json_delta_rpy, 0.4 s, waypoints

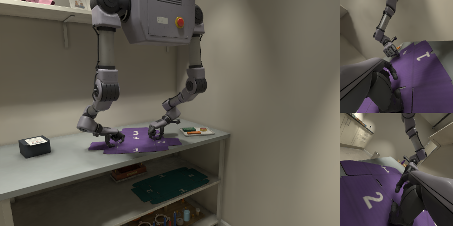R 244 -114 11, 0 35 -94, 0 94 35, 14, tips 17 27 108, 23 68 110, 5 44 74, -11 40 66, -27 38 60. L 282 105 10, 0 -35 -94, 0 94 -35, 14, tips 16 -27 108, 23 -68 109, 5 -44 74, -11 -40 66, -27 -37 60. Base. Camera -894 579 461, 79 -57 -21, -58 -81 0

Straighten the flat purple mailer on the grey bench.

{"right": {"position": {"x": 42.7, "y": 11.7, "z": -1.3}, "rotation": {"roll": 1.4, "pitch": 0.4, "yaw": -0.4}, "grip": 0.19, "thumb": {"thumb_x": -3.2, "thumb_y": -4.0, "thumb_z": 1.0}, "middle": {"middle_x": 0.0, "middle_y": 0.0, "middle_z": 0.2}, "ring": {"ring_x": 0.3, "ring_y": 0.0, "ring_z": 0.2}, "little": {"little_x": 0.2, "little_y": -0.7, "little_z": -0.4}}, "left": {"position": {"x": -42.8, "y": 6.6, "z": -1.7}, "rotation": {"roll": -0.9, "pitch": 0.2, "yaw": 0.4}, "grip": 0.19, "thumb": {"thumb_x": -1.5, "thumb_y": 3.6, "thumb_z": 2.0}, "index": {"index_x": -0.1, "index_y": -0.1, "index_z": 0.1}, "middle": {"middle_x": 0.0, "middle_y": 0.0, "middle_z": 0.1}, "ring": {"ring_x": 0.0, "ring_y": -0.3, "ring_z": 0.4}, "little": {"little_x": 0.1, "little_y": -0.7, "little_z": -0.3}}, "base": {"forward": 0.3, "left": -0.1, "turn_left": 0.1}}
